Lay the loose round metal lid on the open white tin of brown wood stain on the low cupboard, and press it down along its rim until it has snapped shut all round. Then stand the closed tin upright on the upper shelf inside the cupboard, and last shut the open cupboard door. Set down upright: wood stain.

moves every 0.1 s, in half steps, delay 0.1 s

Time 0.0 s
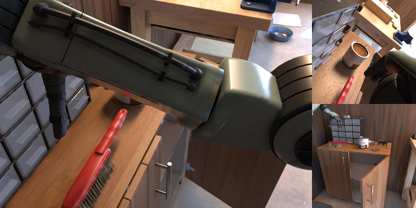C542 R465590352500600500537500593115t519487648i527625649m505626650r484626645e540555309

hold
R504500512500496500500
R510502529500490500500
R521506553500480500500
R529510575500472500500
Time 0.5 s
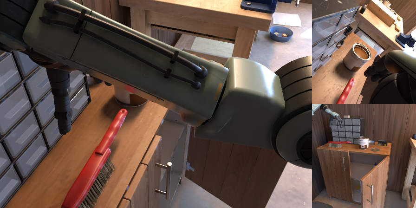C542 R467590358500600500529500596115t519487648i527625649m505626650r484626645e544557311

R535510590500468500500
R535510594500466500500
R536510599501464503500
R536510599501464503500
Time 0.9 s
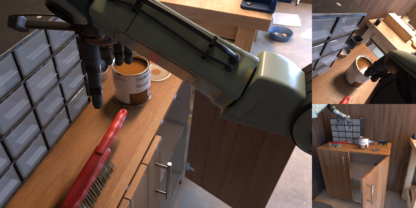C542 R474593379500600499503501600115t519487648i527625649m505626650r484626645e554562318

R536510597502466501500
R536512597502466501500
R536512599501464503500
R536510599501464503500
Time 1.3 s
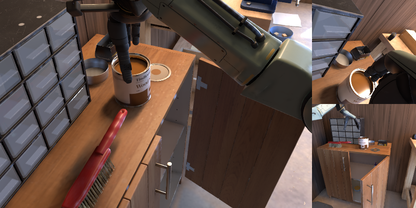C542 R482595400501600499475501597115t519487648i527625649m505626650r484626645e561563326

R536510597502466501500
R536510597502466501500
R536510599501464503500
R536510599501464503500
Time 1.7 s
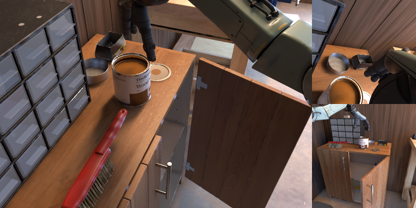C542 R490598422501600499450501587115t519487648i527625649m505626650r484626645e565561337

R536510599501466503500
R536510599501466503500
R532516587502466501500
R525528569502468501500
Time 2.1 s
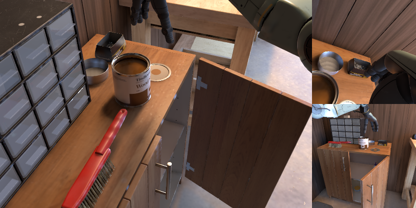C542 R497601442501600499429501570115t519487648i527625649m505626650r484626645e567554352

R515536544501474503500
R507536520501480503500
R502524505
R500510500502496501500
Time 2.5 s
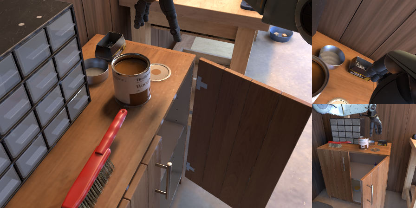C542 R500608449500600500419500559115t519487648i527625649m505626650r484626645e567549359

hold
R500500500500500500500
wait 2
R501504498
R501516498e500518500
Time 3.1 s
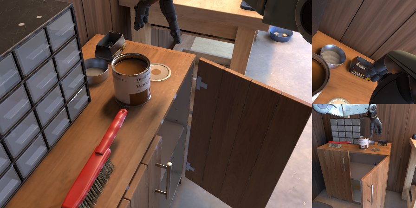C542 R500608449500600500419500558115t519487648i527625649m505626650r484626645e567549359

R500532500e500536500
R500544500e500544500
R500552500e500542500
R500552500e500540500
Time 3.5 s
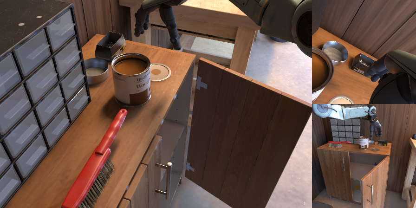C542 R500616449500600500419500558115t519487648i527625649m505626650r484626645e567558359

R500542500e500540500
R500536500e500540500
R500536500e500540500
R500540500e500540500
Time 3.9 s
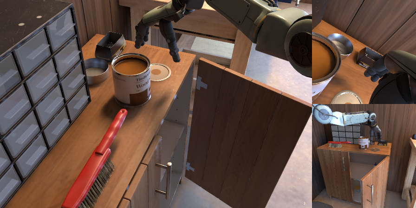C542 R500626449500600500419500558115t519487648i527625649m505626650r484626645e567567359

R500536500e500540500
R500528500e500540500
Re500526500
hold
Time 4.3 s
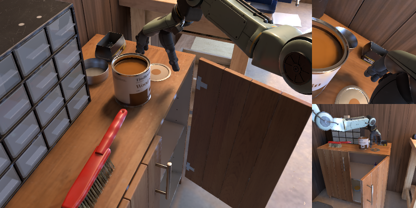C542 R500633449500600500419500558115t519487648i527625649m505626650r484626645e567575359

hold
hold
hold
R498518506t500501500i500499500m500499500r500499500
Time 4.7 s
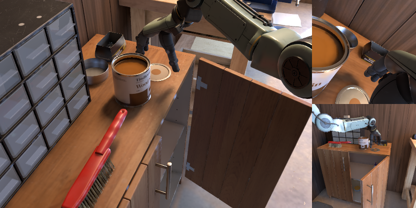C542 R500633449500600500419500558115t519487648i527625649m505626650r484626645e567574359

R496532511t500504501i500495501m500495500r500495500
R495536513t500504501i500495501
R496534509t500504501i500498500m500501500r500496500
R499530504t500507501i500497500m500500501
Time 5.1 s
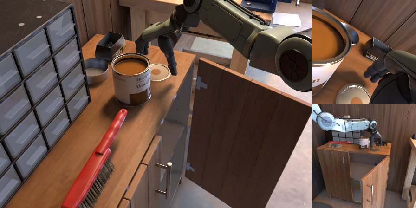C542 R499640451500600500419500558111t520491648i527620650m505621650r484622645e566571362

R499524502t500501500i500499500m500498500
R500514500t500503501i500498501m500498500
Rt500498500i500501500m500497500
Rt500499500m500498500
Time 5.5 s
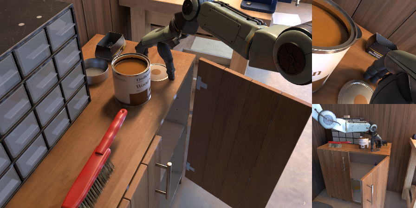C542 R498644451500600500419500558107t520494649i527619650m505621650r484621645e565570363

Rt500499500i500500499r500498500
Rt500504500i500496500m500495500r500495500
Rt500508500i500493500m500492500r500492500
Rt500510499i500490500m500489500r500490500
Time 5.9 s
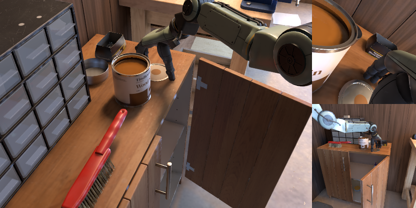C542 R498644451500600501419499558104t520496650i527617650m505620650r484617645e566571363

Rt500508499i500489500m500488500r500489500
Rt500495499i500502500m500488500r500489500
Rt500507500i500495500m500497500r500497500
Rt500510500i500495500m500498500r500498500
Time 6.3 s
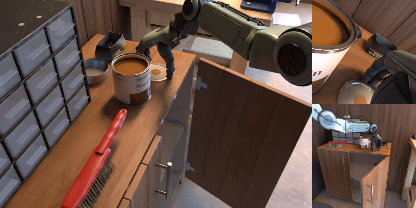C542 R498643451500600501419499558091t520499648i527611650m505608649r484604645e565571363

Rt500513500i500492500
Rt500512500i500493500m500497500r500497500
Rt500511500i500492500m500495500r500497500
Rt501511500i500493500m500494500r500496500
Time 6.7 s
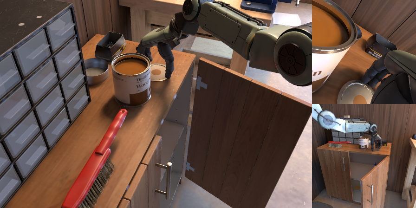C542 R498643451500600501419499558079t519508648i527603650m505608649r484602645e565571363

Rt501513500i500493500
Rt501514500i500492500m500494500
Rt501515500
R501504498t501516500i500491500m500493500
R500490500
R500468500498498499500t501518499i500490500m500492500
R499436502500494500500
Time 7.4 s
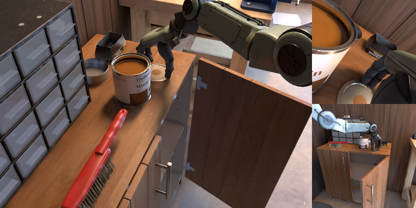C542 R498642451500600500418500558078t520508649i527603650m505608650r484600645e566571362

R502414501500492500500t501520499i500489500
R502400501500490500500t501521498m500492499
R499392497500488500500t501522498i499488499m500491499
R487396484498484499500t501523498i499487499
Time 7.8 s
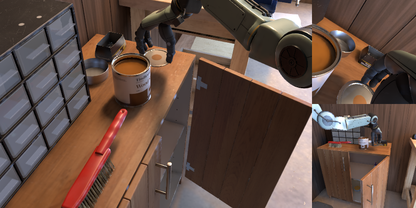C542 R499623451500600501415499552078t520509649i528603650m505608650r484600645e566571363

R475408465498482499500t501524498
R459440440498480499500t501525498i500486499m500490499
R447472420498478499500t501527497i500485499
R441494412498478499500
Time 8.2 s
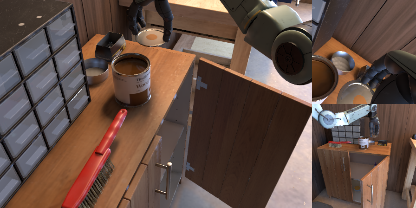C542 R492606441500600501408500540078t519509649i527603650m505608650r484600645e563571360

R445500418498482499500t502529497i499484499m500489499
R457502437498486499500
R473502458499490502500t502531497i499483499m500488499
R486500480
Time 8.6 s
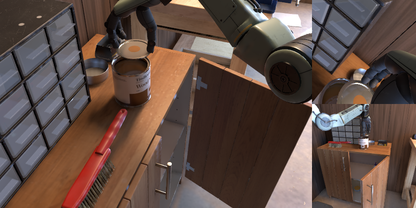C542 R482606425500600501404500528078t519509649i527603650m505608650r484600645e560574354

Rt502533496i500481499
R500500500498500499500
Rt502535495i500480499m500487499
hold
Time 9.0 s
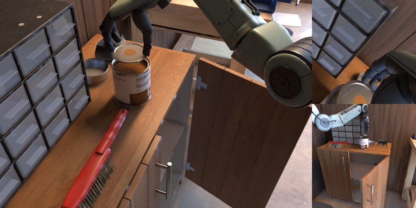C542 R481606424500600500404500527078t519509649i528604650m506608650r484600645e559574354

R502512494t503536494i499479498m500486498
R502524490
R501526492
R501520496
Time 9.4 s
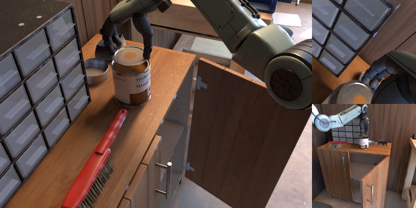C542 R481610423500600500404500527078t519509649i528604650m506608650r484600645e560576352

R501518498
R501520498t502535495i499480498m500487498
R501518498t502532496i499481499
R501518498t502530497i499483499m500488499
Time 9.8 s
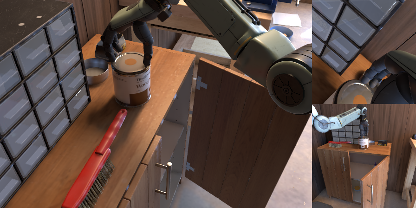C542 R481613422500600500404500527078t519509649i527603650m505608650r484600645e561577352

R500526500t502528497i499484499m500489499
R502532501t502527497
R502532501t503533496i500482499m500488499
Rt503536495i500480498m500487499
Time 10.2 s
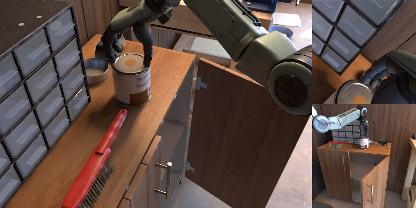C542 R481614422499600501404499527078t519508649i527603650m505608650r484600645e561577352

Rt503537495
hold
R503528499t503536495
R503516499t502527497i499486499m500490499r500503500
R503504499t501509500i499497500m500496500r500507500
R503502499t501496500i500505500m500501500r500509500
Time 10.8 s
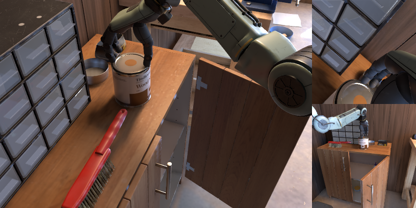C542 R481614422499600500404499527078t519509649i527603650m505608650r484602645e561577351

R501500498t501494500i500506500r500507500
R501492503i500507500
R500484504500504500500t500501500i500499500m500498500r500498500
R499486504500526500500i500496500m500495500r500495500
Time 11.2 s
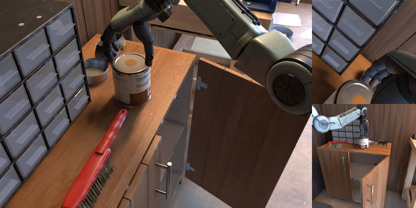C542 R481612423500600500404500528086t520504649i527609650m505608650r484609645e561577352

R499496502500550500500
R501500498500562500500t500503500i500496500m500495500r500495500
R499498497500568500500t500503500i500496500m500496500
R500500500501570498500t500503500i500496500
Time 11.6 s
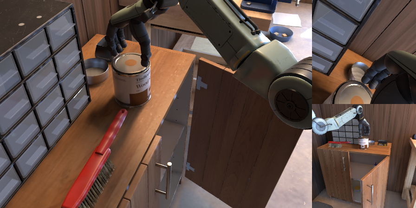C542 R481611423500600499426500567075t520509649i527603650m505602650r484602645e560580345

R499500502503568499500i500499500m500499500
R498500499503568499500t500499500
R498500499501568498500t500501500i500499500
R500498500500568500500t500511500i500494500m500497500
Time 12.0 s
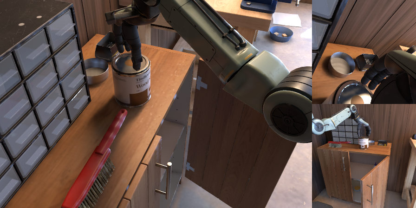C542 R481611423500600500469500595072t520510649i527601650m505601650r484602645e555580340

R500500500501566498500t501521498i500488499m500494499
R500500500501558498500t500499500i500501500m499500500
R500500500501536498500m500502500
R500502500
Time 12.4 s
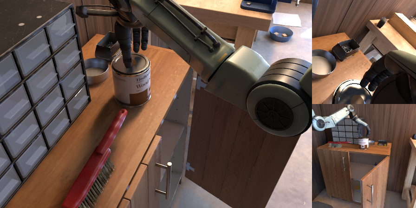C542 R481612423499600500509500600064t520516649i527598650m505599650r484602645e548576341

R500506500
R500508500
R500514500
R500520500
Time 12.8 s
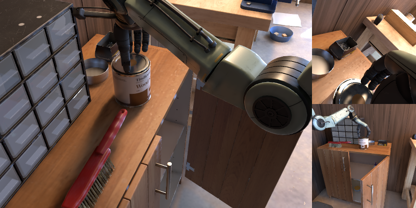C542 R481613423500600500510500600070t519511649i527600650m505600650r484602645e548576340

R501526498
R501532498
R501534498m500501501
Rt501501500
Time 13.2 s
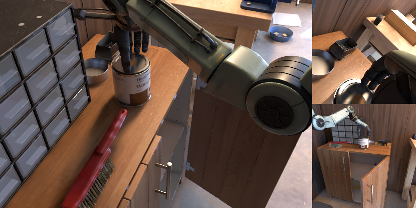C542 R481613423499600501510499599070t519511649i527600650m505600649r484602645e548576341

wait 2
R501518498i501502500
R501504498498500499500t501500500i501504500m500504501r500501500
R504498500498498506500t501495500i501507500m499507501r500505500
R508490501499496515500t501491500i500510500m499512501r500508500
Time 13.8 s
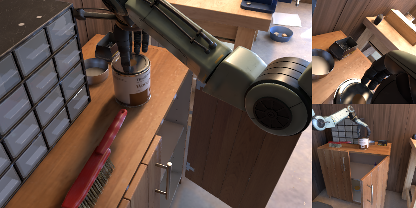C542 R481613423498600500509500600073t520510649i528604650m505601650r484603645e549577340

R515482501498496523500t500489500i499510500m500517500r500510500
R518478503498494529500t499489500i499509500r500511500
R522486504498492533500t499489500i500509500m501509499r500511500
R522494504497492535500t500489499i500508500m500507500r500510500
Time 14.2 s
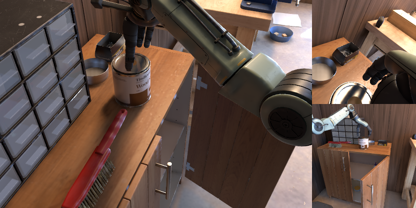C542 R484609424477597498504503600102t519496649i527617650m505618650r484617646e558583338

R522498504497494535500t500491499m500507500r500509500
R524500505497494535500i500505499m500505500r500506500
R524502505499494536500
R522502504499494538500i500503499
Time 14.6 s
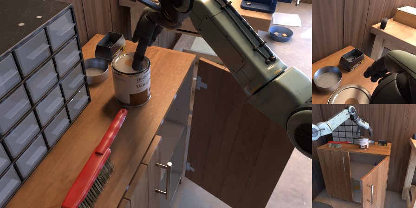C542 R487609424453588495498505600115t519488648i527624649m505625650r484626646e570589334

R518508503497494537500
R516512502497492535500
R513520500499492536500
R510526502499494536500
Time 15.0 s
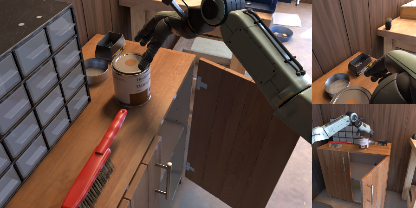C542 R490610425431572490491505599115t519487648i527625649m505626650r484626646e580592330

R506534500497494535500
R502538501497494535500
R500542500498496533500
R498540499498496529500
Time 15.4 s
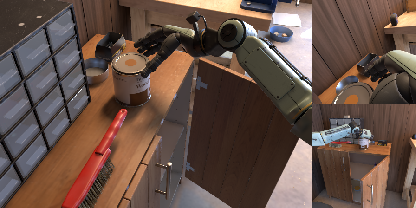C542 R490617425415551485485503599115t519487648i527625649m505626650r484626646e585594327

R496540499498496527500
R496536499499496525500
R496534499498496523500
R496528499499496521500
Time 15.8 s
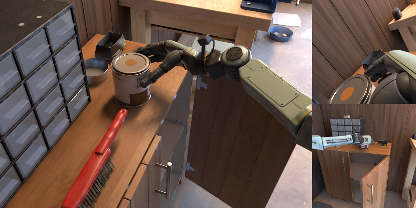C542 R489625424408534482481501598115t519487648i527625649m505626650r484626646e585594329

R498524499498498516500
R500514500498500510500
R500504500
hold
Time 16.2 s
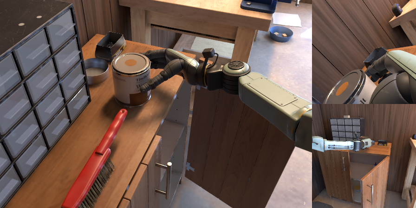C542 R488628424405526480480500598115t519487648i527625649m505626650r484626646e584593331

hold
hold
R486500497
R474500495
R471500493
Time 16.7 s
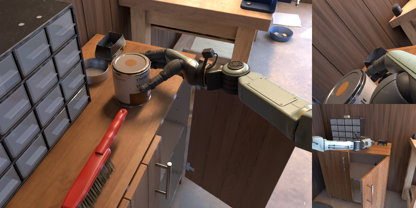C542 R486628424405526481480500598115t519487648i527625649m505626650r484626646e583593331

R475500493
R484500496
hold
hold
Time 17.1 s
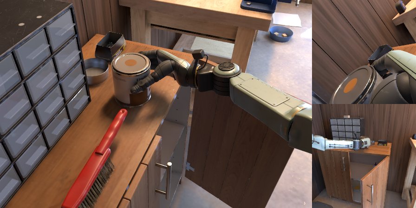C542 R482628423405526481480500598115t519487648i527626649m505626650r484626646e582592332

Rt500505501i500496501m500498500r500499500
Rt500509501m500495500r500495500
Rt500511501m500492500r500492500
Rt500510500m500490500r500490500
Rt500504500m500489500r500490500
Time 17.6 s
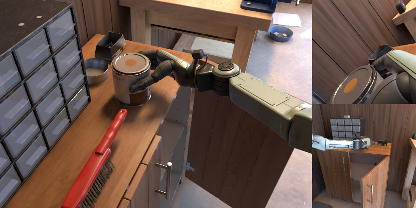C542 R482628423405526480480500598105t519497649i527624649m505620650r484619646e582592332

Rt500505501i500493502m500499500r500500499
Rt501520502i500485503m500496500r500498500
Rt501536501i500479504m500493501r500496501
Rt501539499i499479503m500490500r500494501
